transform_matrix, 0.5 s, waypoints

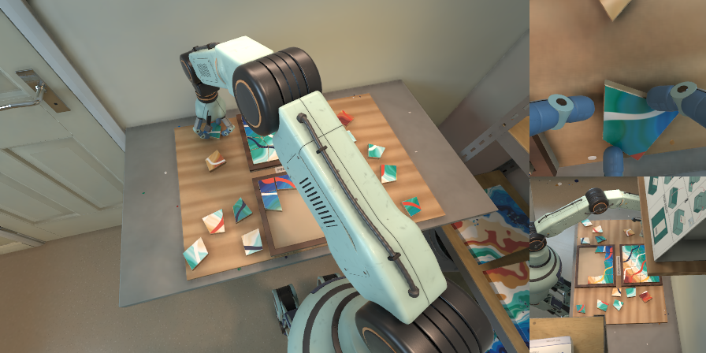R 602 226 31, 0 0 -100, 66 75 0, 51, tips 0 -29 139, 33 15 141, -33 14 141. Base. Camera 37 195 685, 47 -11 -87, -23 -97 0
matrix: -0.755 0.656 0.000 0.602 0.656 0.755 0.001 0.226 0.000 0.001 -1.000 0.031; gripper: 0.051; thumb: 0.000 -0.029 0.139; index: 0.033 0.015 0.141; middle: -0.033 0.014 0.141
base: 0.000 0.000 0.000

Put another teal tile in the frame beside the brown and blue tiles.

matrix: -0.656 0.755 0.002 0.560 0.755 0.656 0.001 0.203 -0.001 0.002 -1.000 0.072; gripper: 0.036; thumb: 0.000 -0.030 0.139; index: 0.022 0.013 0.138; middle: -0.021 0.013 0.137
